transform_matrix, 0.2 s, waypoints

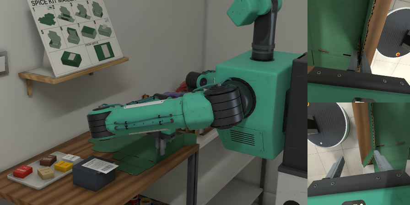R 408 -196 919, -1 12 -99, 100 2 0, 76. L 458 -22 864, 1 -1 -100, -100 0 -1, 8. Base. Camera -468 1474 1652, 51 -80 -31, -84 -54 1
right matrix: -0.019 1.000 -0.007 0.408 0.993 0.020 0.119 -0.196 0.119 -0.005 -0.993 0.919; gripper: 0.076
left matrix: 0.000 -1.000 0.011 0.458 -1.000 0.000 -0.006 -0.022 0.006 -0.011 -1.000 0.864; gripper: 0.008
base: 0.000 0.000 0.000

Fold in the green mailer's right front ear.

right matrix: -0.019 1.000 -0.013 0.376 1.000 0.019 0.018 -0.214 0.018 -0.013 -1.000 0.889
left matrix: -0.001 -1.000 0.010 0.458 -1.000 0.001 -0.006 -0.022 0.006 -0.010 -1.000 0.863; gripper: 0.000
